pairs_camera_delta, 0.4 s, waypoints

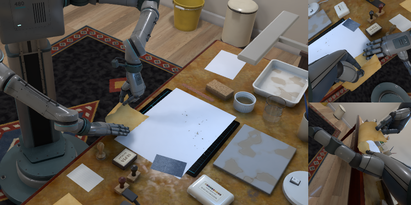R -187 159 1559, 18 80 57, 80 -46 39, 93, tips 123 8 34, 26 141 91, 4 150 96, -17 141 93, -39 120 81. L -120 -9 1581, -56 53 64, -63 -77 9, 0, tips 17 -48 121, 16 -61 122, 7 -34 73, -8 -29 64, -17 -31 56. Camera 1104, 7 -77 -64

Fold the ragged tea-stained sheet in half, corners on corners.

R: position x=+0 y=+1 z=+0 rotation rx=-0.2 ry=-0.2 rz=+0.2 thumb thumb_x=+0 thumb_y=+0 thumb_z=+0 index index_x=+0 index_y=-1 index_z=+1 middle middle_x=+0 middle_y=+0 middle_z=+1 ring ring_x=+0 ring_y=+0 ring_z=+0 little little_x=-1 little_y=+0 little_z=-1 | L: position x=+29 y=+23 z=-7 rotation rx=+8.4 ry=-7.2 rz=+9.6 grip=+1 thumb thumb_x=-1 thumb_y=-11 thumb_z=-5 index index_x=+1 index_y=+11 index_z=-3 middle middle_x=+0 middle_y=+1 middle_z=-2 ring ring_x=+0 ring_y=+0 ring_z=-1 little little_x=+1 little_y=+0 little_z=+1
